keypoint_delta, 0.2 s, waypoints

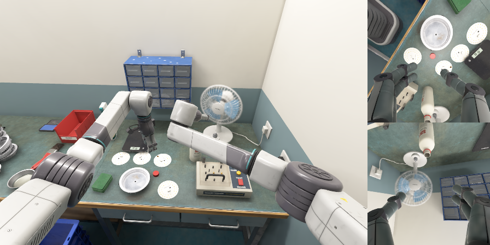R 46 461 689, 19 59 78, -97 0 23, 94, tips 0 -56 145, 12 55 147, -12 55 147. L -164 578 623, 0 100 0, -53 0 85, 46, tips 0 32 145, 12 -31 147, -12 -31 147. Camera 835, 0 58 81, 100 0 0

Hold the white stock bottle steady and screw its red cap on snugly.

R500502501505499498496499500t500500500i500500500m500500500 L501501500497500505501500497t500500500i500500500m500500500
